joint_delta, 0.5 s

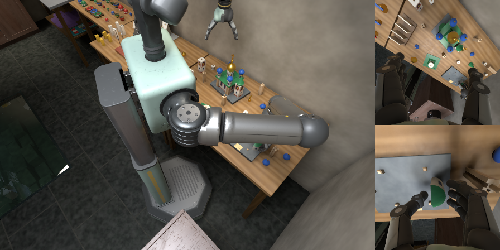R joints 90 29 -124 100 -58 -6 -134, 472 -175 862, -2 -3 -100, 40 -92 2, 41, tips 0 -29 146, 23 27 147, 0 30 147, -23 27 147. L joints 150 46 -137 117 -75 35 -64, 455 299 1222, 0 0 -100, 84 -54 0, 126, tips 0 76 145, 23 -74 147, 0 -74 147, -23 -74 147. Torso joints 835. Base. Camera -33 -574 1865, 16 54 -82, 93 -36 -5

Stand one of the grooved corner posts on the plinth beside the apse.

R538522517533468520526507t500495499i500506500m500503499r500505500 L500500500501500500501500 B500500500
